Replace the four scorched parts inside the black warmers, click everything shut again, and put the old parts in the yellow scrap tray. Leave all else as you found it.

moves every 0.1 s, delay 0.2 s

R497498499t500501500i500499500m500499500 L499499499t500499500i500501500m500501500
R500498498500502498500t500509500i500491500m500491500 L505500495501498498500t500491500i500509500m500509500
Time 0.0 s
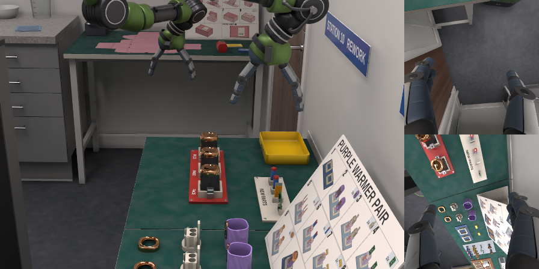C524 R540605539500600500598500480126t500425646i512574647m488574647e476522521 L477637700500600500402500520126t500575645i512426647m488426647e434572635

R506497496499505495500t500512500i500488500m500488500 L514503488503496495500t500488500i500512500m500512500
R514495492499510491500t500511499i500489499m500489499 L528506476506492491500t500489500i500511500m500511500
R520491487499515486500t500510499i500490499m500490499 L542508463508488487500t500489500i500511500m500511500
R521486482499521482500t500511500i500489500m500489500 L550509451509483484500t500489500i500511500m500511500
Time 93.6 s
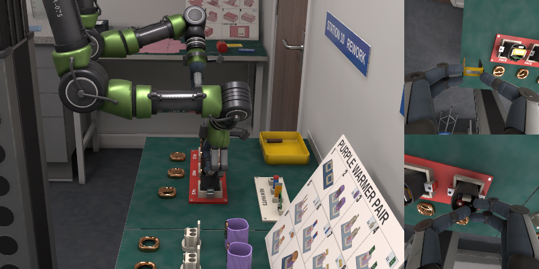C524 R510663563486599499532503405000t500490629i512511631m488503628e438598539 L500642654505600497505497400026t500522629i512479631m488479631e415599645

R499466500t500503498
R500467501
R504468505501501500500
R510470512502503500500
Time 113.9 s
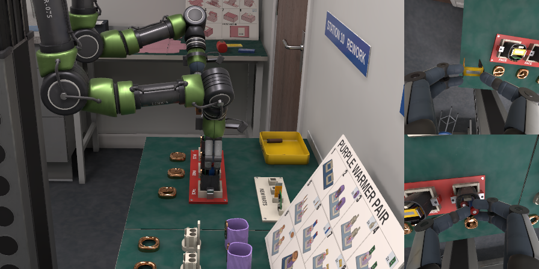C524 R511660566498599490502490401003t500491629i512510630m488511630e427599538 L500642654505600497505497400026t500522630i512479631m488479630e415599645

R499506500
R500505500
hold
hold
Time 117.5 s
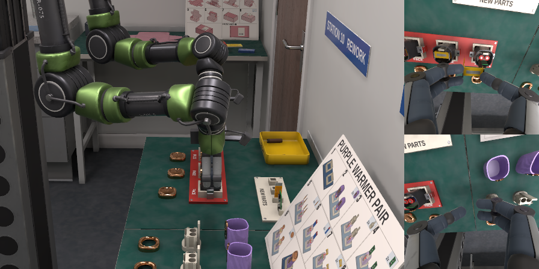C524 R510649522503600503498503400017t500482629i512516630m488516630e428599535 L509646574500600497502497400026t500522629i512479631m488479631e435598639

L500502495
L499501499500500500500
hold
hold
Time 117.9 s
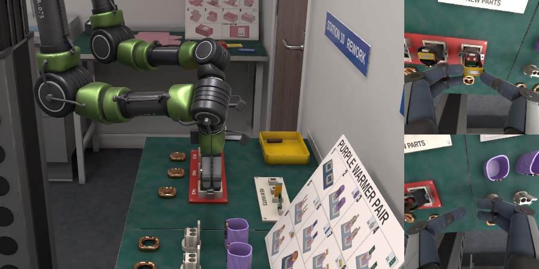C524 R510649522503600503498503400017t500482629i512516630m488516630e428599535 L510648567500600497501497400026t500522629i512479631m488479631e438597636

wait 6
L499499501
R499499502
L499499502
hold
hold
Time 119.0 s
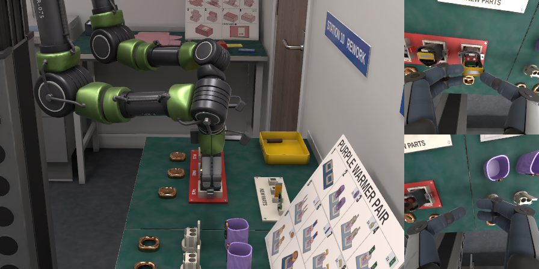C524 R510649523503600503498503400017t500482629i512516630m488516630e428599535 L510648567500600497501497400026t500522629i512479631m488479631e438597636

hold
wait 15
L500504500
L500509500
L500514500
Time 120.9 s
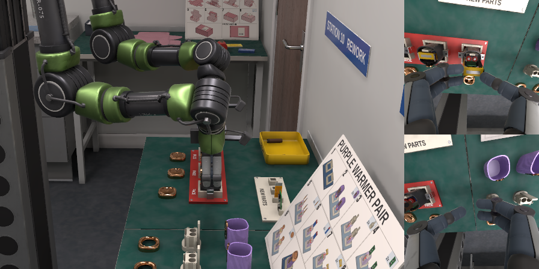C524 R510649523503600503498503400017t500482629i512516630m488516630e428599535 L510648567500600497501497400026t500522629i512479631m488479631e438597636

L499517501
L499517501
L499515501
L499511501
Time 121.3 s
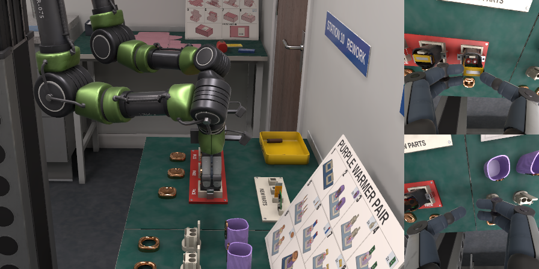C524 R510649523503600503498503400017t500482629i512516630m488516630e428599535 L510652567500600497501497400026t500522629i512479631m488479631e438597636

L499507501
L499504501
L499503501
hold
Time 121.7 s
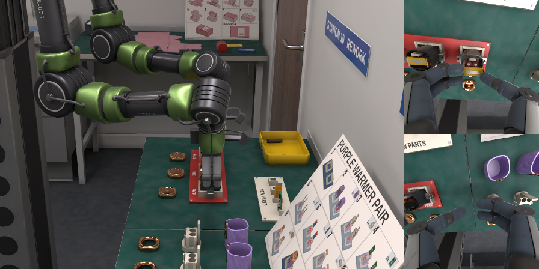C524 R510649523503600503498503400017t500482629i512516630m488516630e428599535 L510656567500600497501497400026t500522629i512479631m488479631e438597636

hold
hold
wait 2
L499505500
L499510500
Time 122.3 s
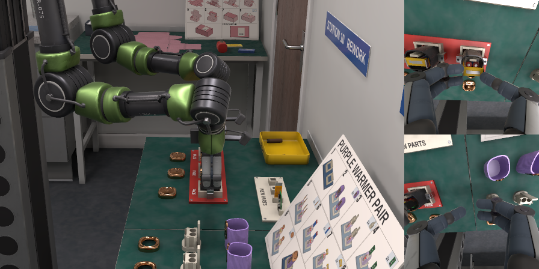C524 R510649523503600503498503400017t500482629i512516630m488516630e428599535 L510657567500600497501497400026t500522629i512479631m488479631e438597636

L499514501
L499515501
L499511501
hold
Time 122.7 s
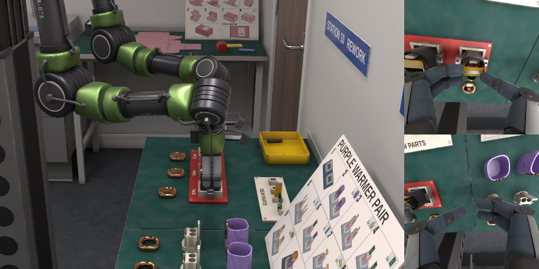C524 R510649523503600503498503400017t500482629i512516630m488516630e428599535 L510660567500600497501497400026t500522629i512479631m488479631e438597636

hold
hold
hold
hold
hold
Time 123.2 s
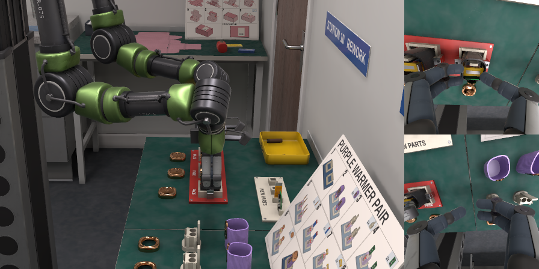C524 R510649523503600503498503400017t500482629i512516630m488516630e428599535 L510662567500600497501497400026t500522629i512479631m488479631e439597636

Lt500483490i500513494m500513494
Lt500496498i500503499m500503499
Lt500501500i500499500m500499500
Lt500503500i500497500m500497500
Lt500503500
Li500497500m500497500
hold
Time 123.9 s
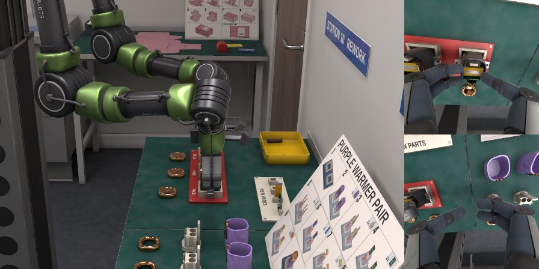C524 R510649523503600503498503400017t500482629i512516630m488516630e428599535 L510662567500600497501497400028t500523629i512478631m488478631e439597636

hold
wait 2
L500498502
L500494507
L501492512
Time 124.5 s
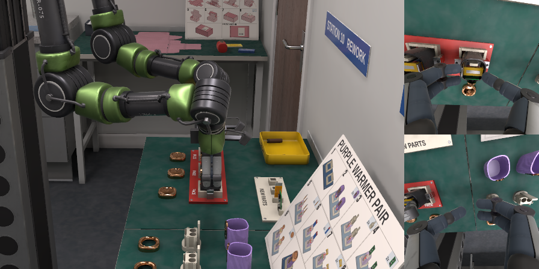C524 R510649523503600503498503400017t500482629i512516630m488516630e428599535 L510662567500600497501497400033t500526630i512475631m488475631e439597636

L501496516
L501503516
L500509511
L499513507
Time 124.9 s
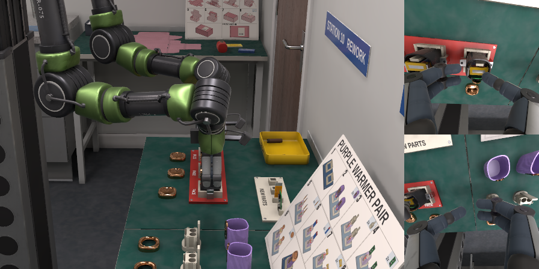C524 R510649523503600503498503400017t500482629i512516630m488516630e428599535 L510661571500600497501497400033t500526630i512475631m488475631e437597637

L499513503
L499515502
L499516503
L499516503t500502503
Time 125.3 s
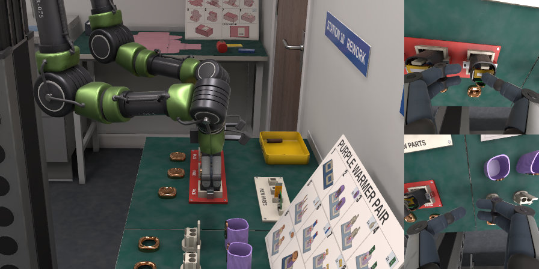C524 R510649523503600503498503400017t500482629i512516630m488516630e428599535 L510663572501600496501496400032t500525628i512475631m488475631e437597638

hold
L499511505t500503506
L499500505t500504507
L499492505
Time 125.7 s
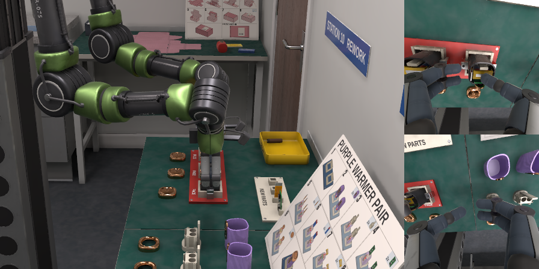C524 R510649523503600503498503400017t500482629i512516630m488516630e428599535 L510663571501600494501494400031t500523626i512475631m488475631e438597637

L499492504t500504506
Lt500503504
L498496501t500502502
Lt500501500
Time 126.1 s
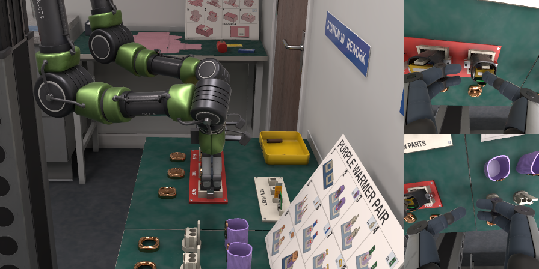C524 R511649523503600503499503400017t500482629i512516630m488516630e428599535 L511662573500600496501496400035t500527632i512475631m488475631e437598638

Lt500499498
Lt500498497
Lt500498497
L500497501t500493498i500505500m500505500
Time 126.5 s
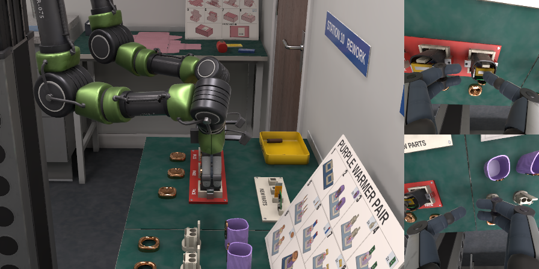C524 R510649523503600503498503400017t500482629i512516630m488516630e428599535 L510661573500600497501497400035t500527632i512475631m488475631e437598638

L499490503
L498483508501502498500t500497500i500502500m500502500
L496481520502505493500t500493497i500505498m500505498
L494483532503509488500t500498499i500502499m500502499
L493488541504512484500t500494497i500505498m500505498
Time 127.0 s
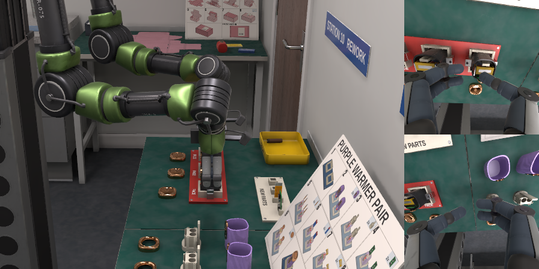C524 R510649523503600503498503400017t500482629i512516630m488516630e428599535 L510659574501600497501497400025t500521630i512479631m488479631e436598638

L492493544505514483500t500502502i500500501m500500501
L493496541504513484500
L494499535503511487500t500503502
L496504525502507491500
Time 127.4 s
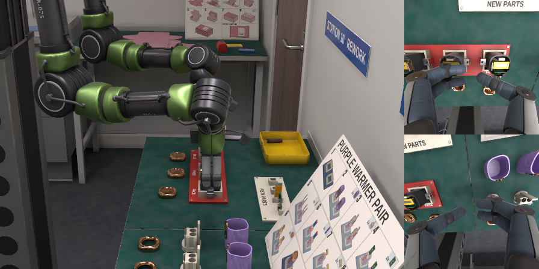C524 R510649523503600503498503400017t500482629i512516630m488516630e428599535 L509654586517598500488502401018t500518628i512483630m488483630e424599646

L497507515
L498506508
hold
hold
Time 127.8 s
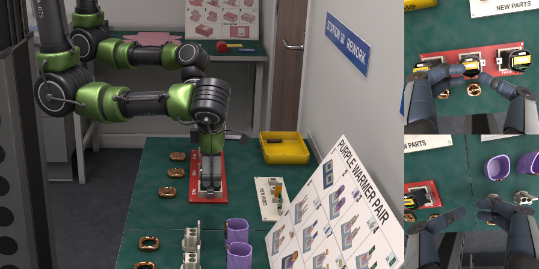C524 R510649523503600503498503400017t500482629i512516630m488516630e428599535 L508655594527596500480505402021t500519630i512482631m488482631e419599649

hold
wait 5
L499507500
L499513500
L499517500
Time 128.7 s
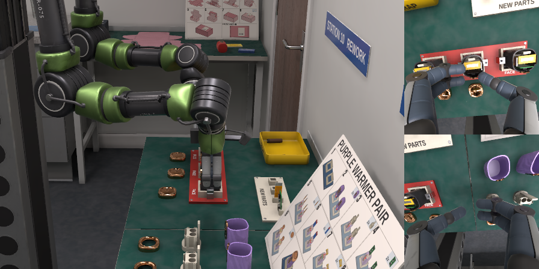C524 R510649523503600503498503400017t500482629i512516630m488516630e428599535 L508656595527596500480506402021t500519630i512482631m488482631e418599649

L499517500
hold
L499506500
hold
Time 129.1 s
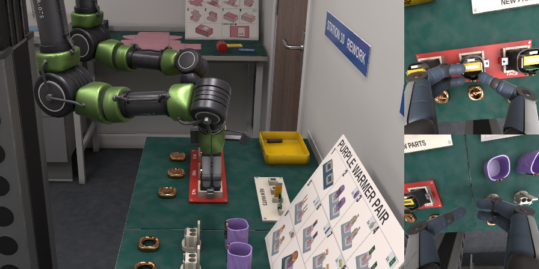C524 R510649523503600503498503400017t500482629i512516630m488516630e428599535 L508661594527596500480506402021t500519630i512482631m488482631e419599649

hold
hold
Lt500501500
Lt500496500i500504500m500504500
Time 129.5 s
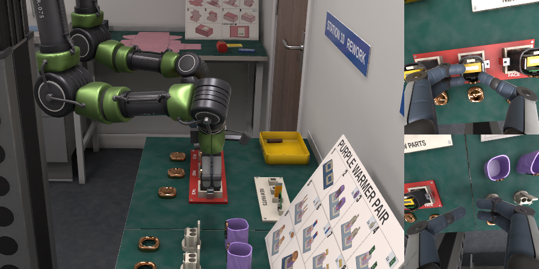C524 R510649523503600503498503400017t500482629i512516630m488516630e428599535 L508662594527596500480506402021t500519630i512482631m488482631e419599649

Lt500495500i500505500m500505500
L499500501t500495500i500505500m500505500
Lt500500499i500500499m500501500
Lt500497498i500501499m500503498
Lt500494496i500503498m500505497
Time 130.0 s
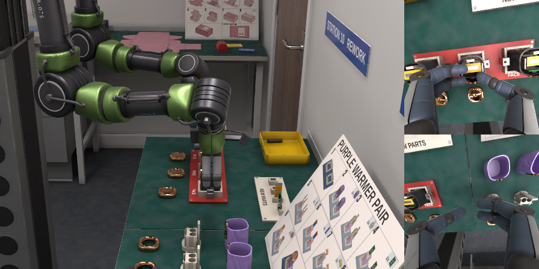C524 R510649523503600503498503400017t500482629i512516630m488516630e428599535 L508662594527596500480506402015t500516630i512486631m488484631e419599649

Lt500492495i500505497m500506496
Li500504498m500507496
Lt500492496m500508496
Lt500493497m500509496
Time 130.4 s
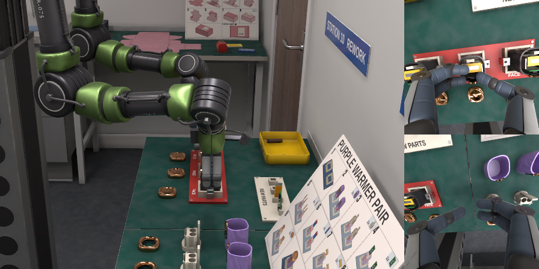C524 R510649523503600503498503400017t500482629i512516630m488516630e428599535 L508662594527596500480506402013t500516629i512489629m488483631e419599649

hold
hold
L499494501
L499486501
L500475500
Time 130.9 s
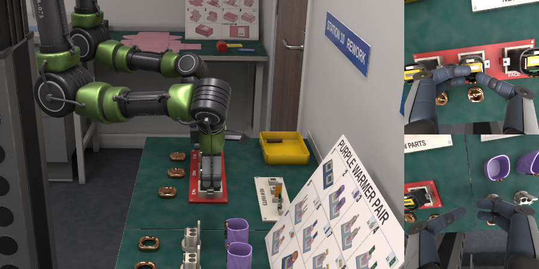C524 R510649523503600503498503400017t500482629i512516630m488516630e428599535 L508662594527596500480506402012t500515629i512491628m488483631e419599649

L499467500i500501500m500510495
L499465500
L500466502
L506470507500500499500
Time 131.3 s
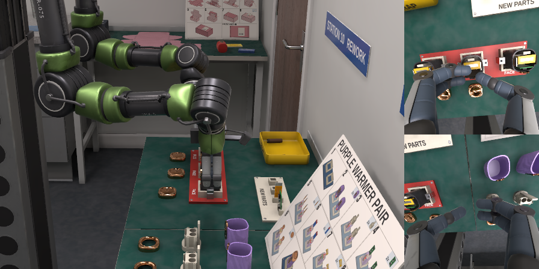C524 R510649523503600503498503400017t500482629i512516630m488516630e428599535 L508655594527596500480506402011t500515629i512491628m488483632e418599649

L514474514500499498500
L527481526500498496500
L538487537499498494500
L547494546499497492500t500493497m500511494
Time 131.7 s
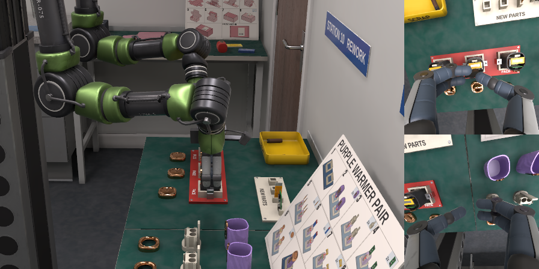C524 R510649523503600503498503400017t500482629i512516630m488516630e428599535 L510645597529596500481506402011t500515629i512492628m488483632e419599649

L552500551499497490500
L553505552500497489500
L553509553500496488500
L553512552500496488500
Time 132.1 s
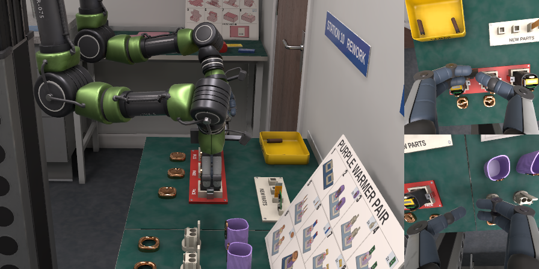C524 R510649523503600503498503400017t500482629i512516630m488516630e428599535 L528644613538593500484506401011t500515629i512492628m488483631e425599647

L553514553500496488500
L552516552500496488500
L551518551500496489500
L547518546500497491500
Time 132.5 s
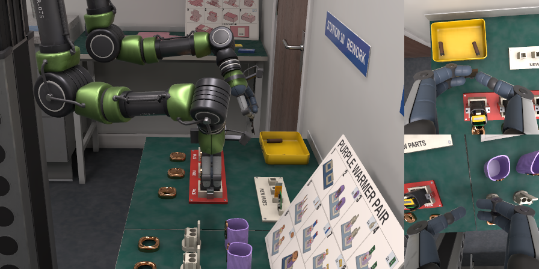C524 R510649523503600503498503400017t500482629i512516630m488516630e428599535 L543648627548588501489507401011t500515629i512492628m488483631e431599647

L541517541501497492500
L533513534
L526510526500499496500
L516506517500499498500
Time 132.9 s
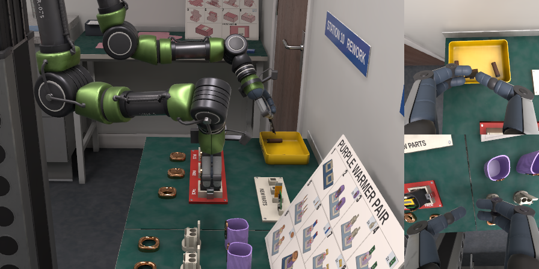C524 R510649523503600503498503400017t500482629i512516630m488516630e428599535 L558654641556583502493508401011t500515629i512492628m488483631e442597649

hold
hold
hold
hold
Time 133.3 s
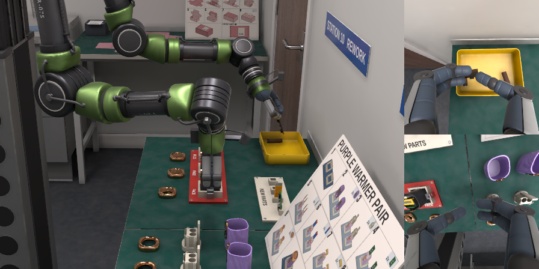C524 R510649523503600503498503400017t500482629i512516630m488516630e428599535 L564656647558581503494508401011t500515629i512492628m488483631e448595651

hold
Lt500494497m500512493
hold
L499500499
hold
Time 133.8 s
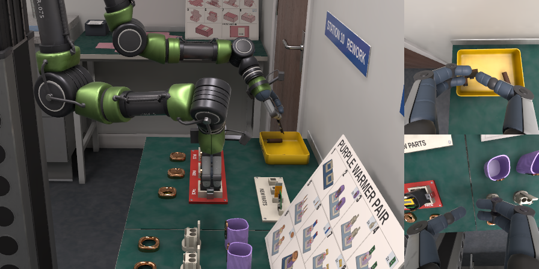C524 R510649523503600503498503400017t500482629i512516630m488516630e428599535 L564656647558581503494508401011t500515629i512492628m488483631e448595651

hold
hold
L500506499
L501513498
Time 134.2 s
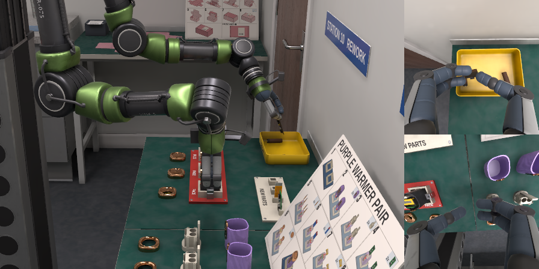C524 R510649523503600503498503400017t500482629i512516630m488516630e428599535 L564656646558581503494508401011t500516630i512492628m488483630e448595651

L501520498
L501524499
L500522499
L500518500
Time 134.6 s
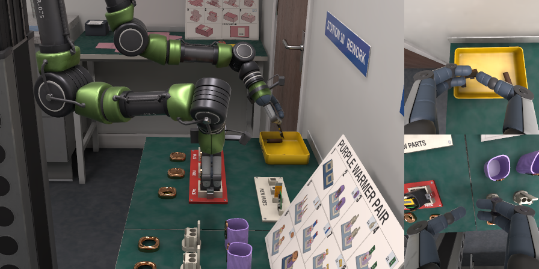C524 R510649523503600503498503400017t500482629i512516630m488516630e428599535 L565660646558582503494508401011t500516630i512492628m488483630e449595651

L499511500
hold
hold
hold
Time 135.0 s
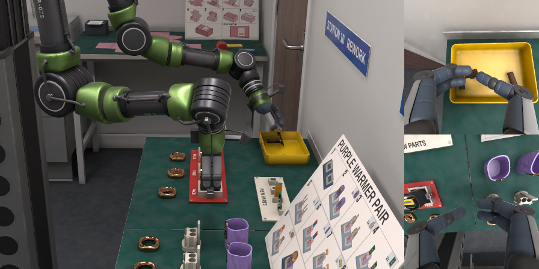C524 R510649523503600503498503400017t500482629i512516630m488516630e428599535 L565666646558582503494508401011t500516630i512492628m488483630e451594651

hold
R502497502498495495500 Lt500496498m500505497
R506494504495489489500 Lt500501500m500501500
R511493507492479481500 Lt500502500i500498500m500499500
R515494509490468475500 L499498500t500503500i500497500m500497500
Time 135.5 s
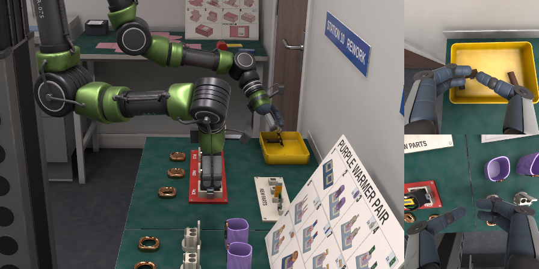C524 R511649523505600502501502400017t500482629i512516630m488516630e427599535 L565666646558581503494508401011t500516630i512492628m488483630e451594651

R518496511488458471500 L498488500t500506500i500490501m500493500
R520497511487452470500 L495477501t500507500i500489502
R520498511487447471500 L482466505500499503500i500490502
R520499510488444473500 L467461511499497506500i500494502m500499500
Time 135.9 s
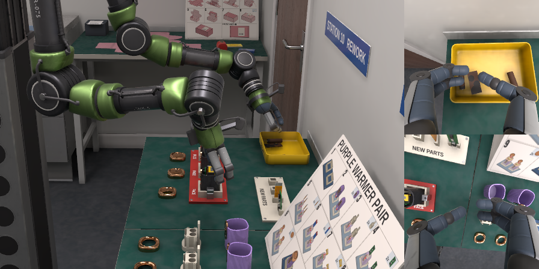C524 R516647526532595498534487407017t500482629i512516630m488516630e423599537 L565665646558581503494508401021t500520630i512486628m488479630e451594651

R519500509488442474500 L450465516498494511500
R519500509489441475500 L438472519497492515500
R519500509489441476500 L431479522497490519500
R519500508488440477500 L429483523496490521500i500499500
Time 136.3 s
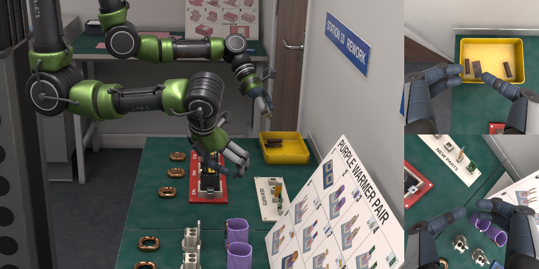C524 R524647529556582513572459444017t500482629i512516630m488516630e422599537 L554654649552585504497506400030t500524630i512478630m488477630e443597651

R519500508487440477500 L428486523495489522500
R518500507486440477500 L428487523494489522500
R518500507485441477500 L429487523494489522500
R517500507483441477500 L431487522493490520500
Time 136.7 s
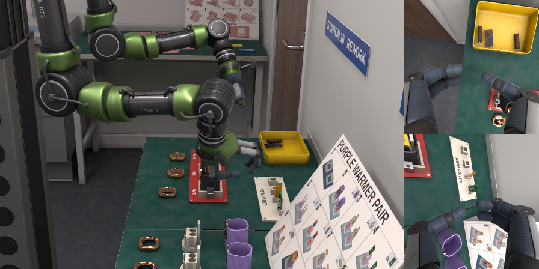C524 R531647532558570541577436501017t500482629i512516630m488516630e428599535 L532648656532595504507502400030t500524630i512477630m488477630e431599650

R517500507481441477500 L437488520494491517500
R516499507479441477500 L444490517495493513500
R516498508477442478500 L456493514497495510500
R516499508475443478500 L467495510498497507500
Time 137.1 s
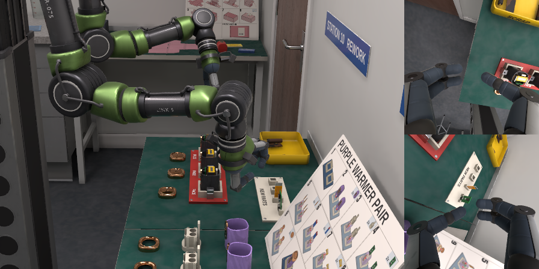C524 R536647535541567562540426554017t500482629i512516630m488516630e436598533 L510645663512599500518498402030t500524630i512477630m488477630e422599648

R516499508472444479500 L479497506
R516500508471444480500 L489498503
R516500509469445482500
R516502510468445484500 L498499501
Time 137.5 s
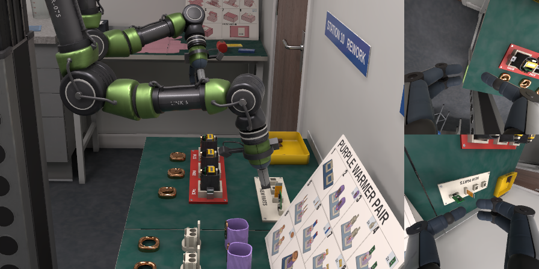C524 R541647537519577561480442579017t500482629i512516630m488516630e442597533 L500643666505600498521497402030t500524630i512477630m488477630e418599646

R517504510466446486500
R518507511466447488500
R518512511466449492500
R517518511468452496500
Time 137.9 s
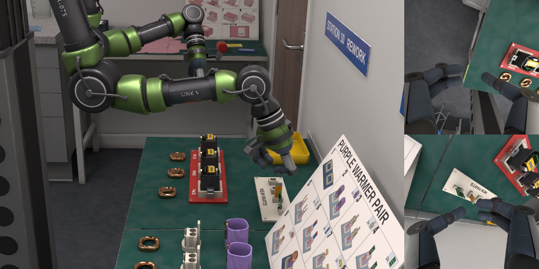C524 R546648540503593537427477564017t500482629i512516630m488516630e445596535 L500643667504600498521497402030t500524630i512477630m488477630e418599646

R515524510473460502500
R512528508478469506500
R508527505485479507500
R503523502491487506500
